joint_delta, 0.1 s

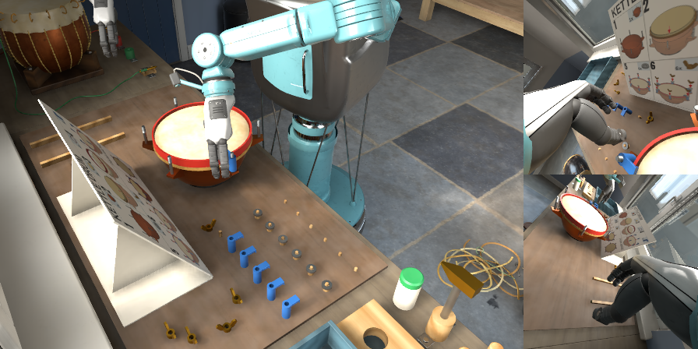R joints 69 72 -35 107 100 -79 -21, 498 -330 212, 0 0 -100, 62 79 0, 60, tips 15 9 124, 21 84 125, 4 84 125. L joints 132 26 -124 97 79 -87 119, 596 222 175, 0 4 -100, -60 -80 -3, 45, tips 15 -17 125, 24 -77 126, 6 -77 126. Torso joints 187. Base. Camera 1046 799 790, -52 -53 -67, -71 71 -1

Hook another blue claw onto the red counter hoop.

R499500499500499501500501t500500500i500499500m500500500 L489584489548405610359501t500500500i500499500m500500500 B500500500
